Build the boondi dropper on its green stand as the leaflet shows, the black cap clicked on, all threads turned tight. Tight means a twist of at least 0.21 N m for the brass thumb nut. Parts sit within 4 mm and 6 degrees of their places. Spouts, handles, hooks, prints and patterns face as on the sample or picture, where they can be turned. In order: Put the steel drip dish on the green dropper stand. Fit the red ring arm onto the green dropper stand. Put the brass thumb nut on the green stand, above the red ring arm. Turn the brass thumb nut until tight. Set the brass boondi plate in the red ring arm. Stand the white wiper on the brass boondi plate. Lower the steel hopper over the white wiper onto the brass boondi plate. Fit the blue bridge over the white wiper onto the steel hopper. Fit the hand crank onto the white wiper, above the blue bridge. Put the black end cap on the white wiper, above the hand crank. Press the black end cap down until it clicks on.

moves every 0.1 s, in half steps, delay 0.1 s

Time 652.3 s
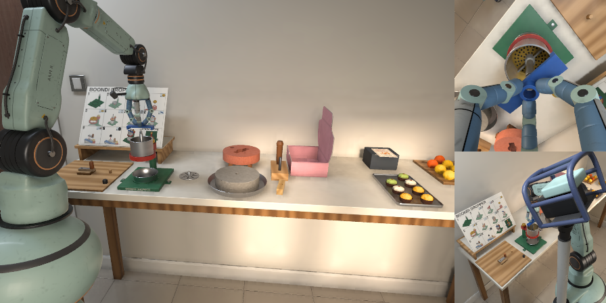C519 R415570536500600500484500599018t500482646i516507645m485507645e390474459

R500508500500498500500
R500510500
R500510500
R500512500500498500500
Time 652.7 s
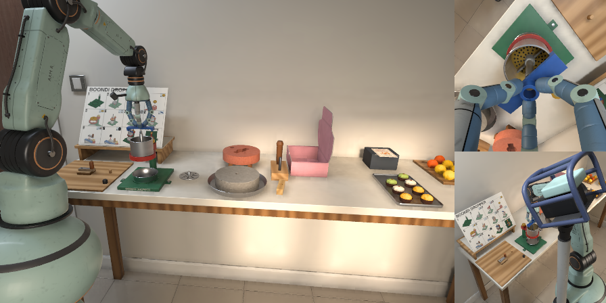C519 R415571536500600500483500599018t500482646i516506645m486507645e390474459

R500512500
R500512500
R500512500t500514493i492492495m508492496
R500510500
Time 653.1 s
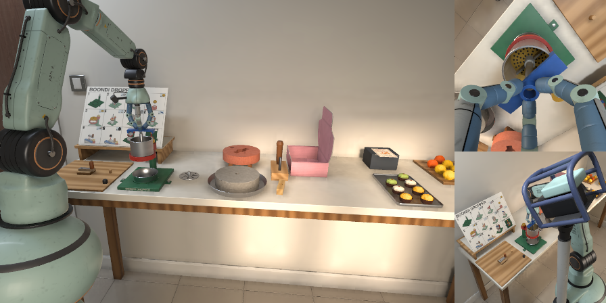C519 R415574536500600500482500598018t500482646i516506645m486507645e390475460

R500510500
R500510500
R500512500
R500512500
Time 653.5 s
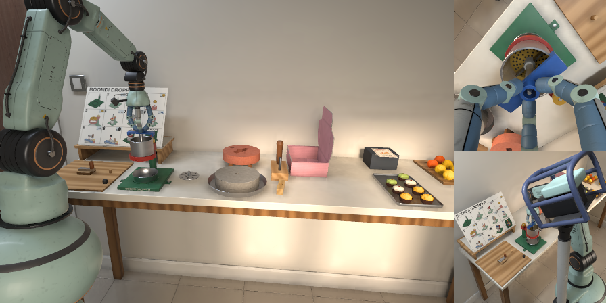C519 R415576536500600500482500598018t500482646i516506645m485507646e391475461

R498510499
R498510499502498501500t500515493i491492495m508491495
R500510500
R502512501500500500500
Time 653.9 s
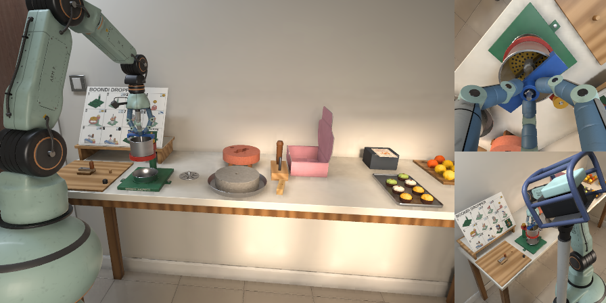C519 R415579536500600501482499598018t500482646i516506645m485507646e391476462

R500512500
R500510500
R500510500
R500508500
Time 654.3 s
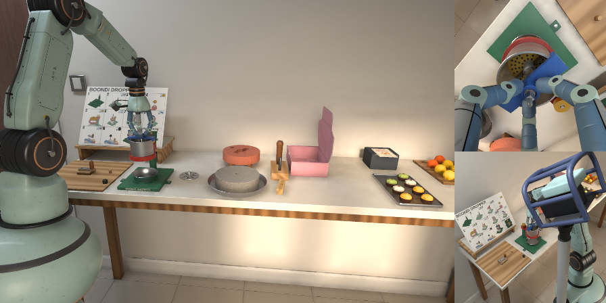C519 R415581536500600501482499598018t500483646i516507645m485507646e391476463

R500500500
hold
hold
hold
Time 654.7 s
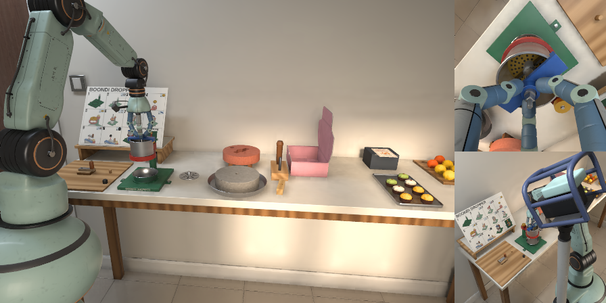C519 R415582536500600501482499598018t500483646i516507645m485507646e391476463

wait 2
Rt500513493i491493494m508492495
Rt500506497i496496498m504496498
Rt500499500i501500500m499500500
Rt500498500i502501500m498501500
Rt500496500i504502500m496502500
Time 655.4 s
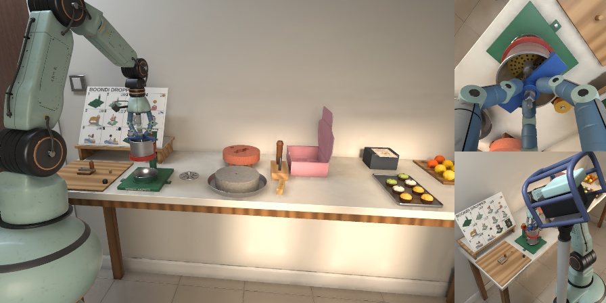C519 R415582536500600501482499598020t500481646i517507646m485507646e391476463

Rt500493500i506504500m492505500
Ri505505501m492506501
Rm495505501
Ri502503501
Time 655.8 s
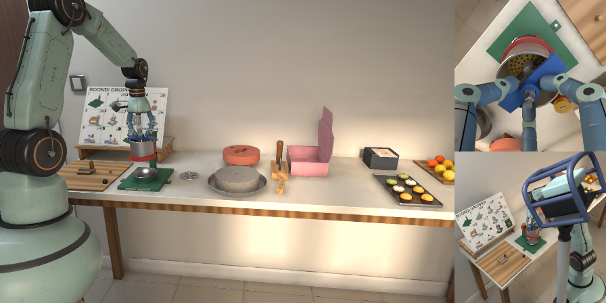C519 R415582536500600501482499598033t500475646i522510646m478511646e391476463

R500488500i502503501
R500466500
R483454503500502500500
R459454510500506500500i499499500m501499500
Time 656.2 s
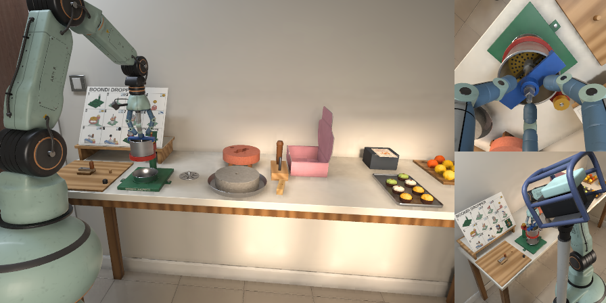C519 R415578536500600501482499598038t500473646i523514647m477513647e391475462

R437482516500508500500t500502500i496498499m503498499
R423522521500510500500t500506498i491494497m509495497
R419552523499510502500t500503499i496497498m504498498
R419558523499510502500t500506498i492495497m508495497
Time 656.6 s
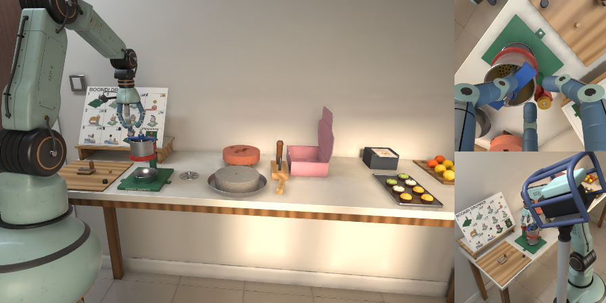C519 R403575539500600501487499599032t500475646i520512646m480511646e388475461

R418560522500510500500t500498502i504503502m496503502
R419558521500510500500i505503502
R416560521502510501500
R418560522502510501500t500498500
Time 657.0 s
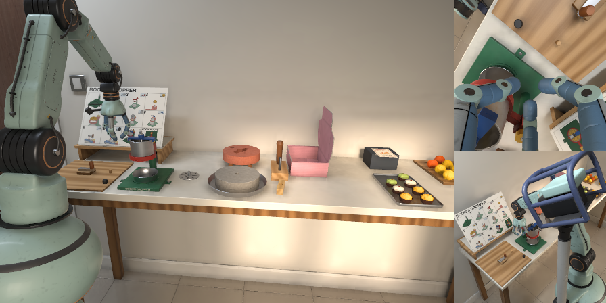C519 R385588544501600500495500600029t500477646i519511646m481511646e384479470

R418560522502510501500
R418558522502510501500m499500500
R422556520502510501500
R424554520499510502500
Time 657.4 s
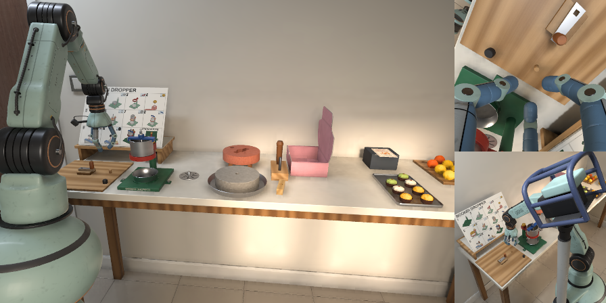C519 R367601549501600500502500600034t500475646i521512646m479513647e377485480

R440544516499508502500
R455532512502506501500
R475516507
R490506503
